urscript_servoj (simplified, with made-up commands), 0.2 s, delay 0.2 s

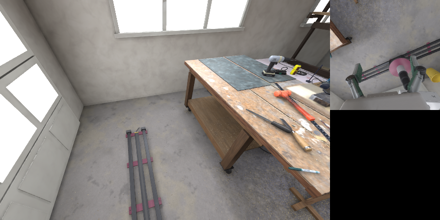R joints -34 28 117 0 90 19, 592 381 202, 0 0 -100, 26 -97 0, 126. Torso joints 330. Base. Head 107 42. Camera -46 280 653, -22 71 -67, 96 29 0
servoj([-0.5957, 0.4968, 2.0412, -0.0023, 1.5753, 0.3350])
rq_move(0)
set_torso([0.330])
set_base([0.000, 0.000, 0.0000])
set_head([1.8677, 0.7321])

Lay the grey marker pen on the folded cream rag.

servoj([-0.5948, 0.4940, 2.0412, 0.0000, 1.5740, 0.3342])
set_base([-0.039, 0.062, 0.0771])
set_head([1.8648, 0.7319])
